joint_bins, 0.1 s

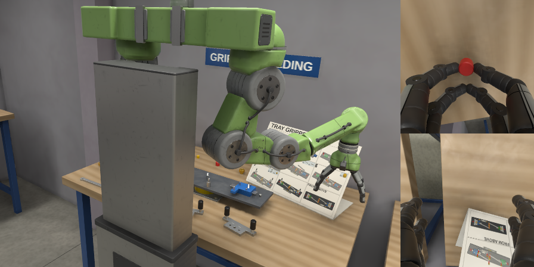R joints 31 -26 92 40 129 136 3, 425 -399 1010, 0 0 -100, -9 100 0, 126, tips 18 -74 147, 18 74 147, -18 74 147, -18 -74 147. L joints 46 37 5 51 143 113 82, 464 589 884, 0 0 -100, -96 26 0, 17, tips 19 15 146, 18 -19 146, -18 -7 147, -18 5 147. Torso joints 808. Base. Camera -681 -517 1534, 80 50 -32, 54 -84 4

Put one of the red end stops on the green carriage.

128 128 128 128 128 128 128 255 128 128 128 128 128 128 128 128 128 128 128 128 126 118 140 140 115 150 120 5 128 128 128 128 128 128 128 128 128 128 128 128 128 128 128 128
